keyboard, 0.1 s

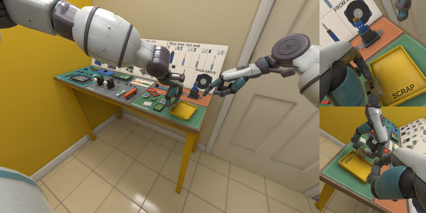R 286 294 465, -10 99 6, -86 -11 50, 0, tips 44 96 117, 40 136 150, 7 50 80. L 69 358 513, -4 100 -6, -56 -7 -82, 20, tips 24 -30 133, 26 -86 136, 9 -54 82. Camera 399, 0 59 81, 100 0 0

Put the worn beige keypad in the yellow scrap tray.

L> d8 f8 s1 e1 x15
